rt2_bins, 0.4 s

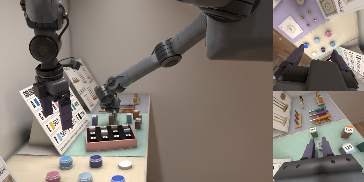R 612 -544 64, 11 -79 -60, -99 -14 0, 26. L 483 167 265, 5 -19 -98, 88 -46 14, 94. Base. Camera 18 846 533, 31 -92 -24, -95 -32 -1

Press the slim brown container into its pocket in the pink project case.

0 128 128 122 128 128 128 229 128 128 128 128 128 128 0 128 128 128
